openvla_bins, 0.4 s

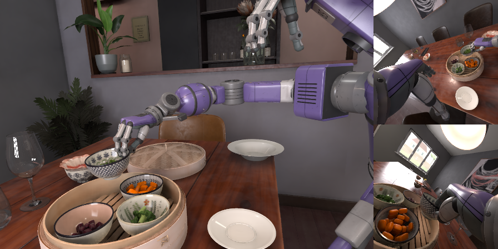R -169 80 641, -31 93 -22, -55 -36 -75, 0, tips 15 42 123, 23 55 125, 6 55 125, -10 43 55. L 166 -148 430, 5 97 22, 91 -14 40, 96, tips 15 12 123, 21 -106 124, 4 -106 125, -13 -107 122. Camera 1126, -5 -97 -22

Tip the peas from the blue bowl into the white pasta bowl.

189 116 168 128 133 130 0 128 128 128 128 128 128 128 128 128 128 128 128 128 128 128 128 128 128 255 128 128 128 128 128 128 128 128 128 128 128 128
